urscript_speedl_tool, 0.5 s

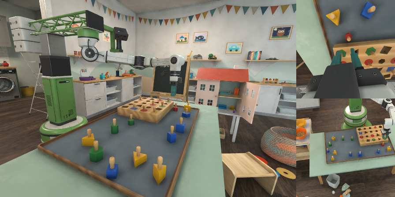R 181 187 904, 0 100 0, -35 0 -94, 32. Base. Camera 1050, 1 24 97, 100 -3 0

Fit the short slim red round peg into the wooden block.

speedl(in_tool([0.042, 0.030, 0.010, 0.01, 0.00, 0.18]), a=5)
rq_move(167)
set_base([0.000, 0.000, 0.000])
